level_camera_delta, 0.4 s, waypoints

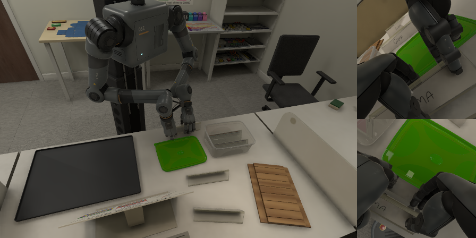R 17 774 744, 0 79 62, 27 60 -76, 24, tips 17 23 124, 25 61 125, 6 67 124, -13 41 61. L 95 791 768, 2 100 -5, -30 5 95, 61, tips 17 15 121, 25 -62 125, 6 -61 124, -14 -62 121. Base. Camera 814, 5 68 73, 100 -7 0

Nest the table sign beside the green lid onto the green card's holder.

R500501501500500500486t500508498i499498500m500498499r500500500 L500502500500500500490t498494501i500505498m500505497r500505498 B500500501
